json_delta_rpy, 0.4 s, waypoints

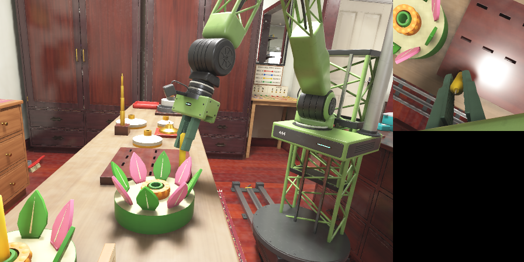R 867 147 873, 34 6 -94, 18 -98 0, 15. Base. Camera 1169 643 1077, -55 -79 -25, -83 56 7

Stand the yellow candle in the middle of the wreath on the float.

{"arm": {"position": {"x": 24.2, "y": 19.6, "z": 59.9}, "grip": 0.12}, "base": {"forward": 0.1, "left": 0.2, "turn_left": 0.0}}
